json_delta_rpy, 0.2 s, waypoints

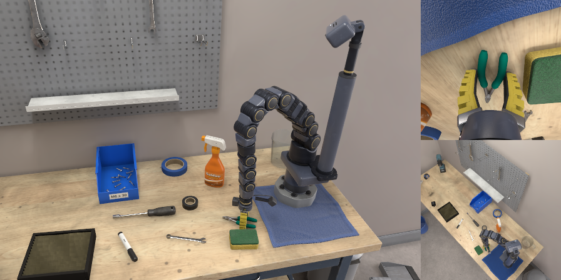R 249 111 18, -4 -1 -100, 45 89 -3, 46. Camera 617 1021 972, -21 -82 -53, -97 23 3

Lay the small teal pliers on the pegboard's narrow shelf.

{"arm": {"position": {"x": 8.0, "y": -1.5, "z": 59.6}, "rotation": {"roll": -0.2, "pitch": 0.3, "yaw": -0.1}, "grip": 0.41}}
